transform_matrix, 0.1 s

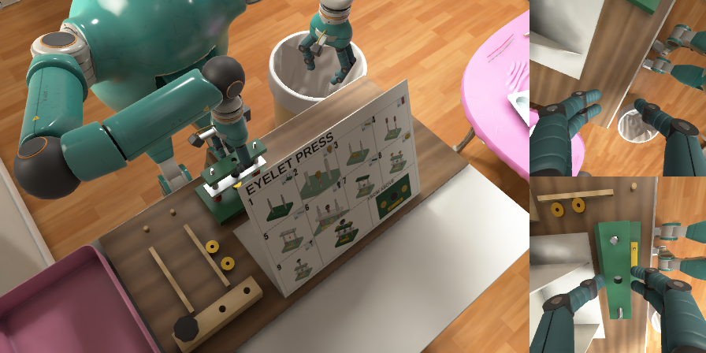R 415 -49 158, 3 0 -100, -100 1 -3, 35, tips 0 -26 146, 12 25 147, -12 26 147. L 374 232 214, 0 0 -100, -93 -37 0, 46, tips 0 32 145, 12 -31 146, -12 -31 146. Base. Camera 834 -287 900, -40 31 -86, 60 80 1
right matrix: -0.006 -1.000 0.028 0.415 -1.000 0.006 -0.003 -0.049 0.003 -0.028 -1.000 0.158; gripper: 0.035; thumb: 0.000 -0.026 0.146; index: 0.012 0.025 0.147; middle: -0.012 0.026 0.147
left matrix: 0.371 -0.929 0.004 0.374 -0.929 -0.371 0.001 0.232 0.000 -0.004 -1.000 0.214; gripper: 0.046; thumb: 0.000 0.032 0.145; index: 0.012 -0.031 0.146; middle: -0.012 -0.031 0.146
base: 0.000 0.000 0.000

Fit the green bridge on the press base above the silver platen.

right matrix: -0.110 -0.994 0.028 0.414 -0.994 0.110 -0.006 -0.050 0.003 -0.028 -1.000 0.171; gripper: 0.044; thumb: 0.000 -0.032 0.146; index: 0.012 0.031 0.147; middle: -0.012 0.033 0.147
left matrix: 0.371 -0.929 0.003 0.374 -0.929 -0.371 0.001 0.232 0.000 -0.004 -1.000 0.214; thumb: 0.000 0.031 0.145
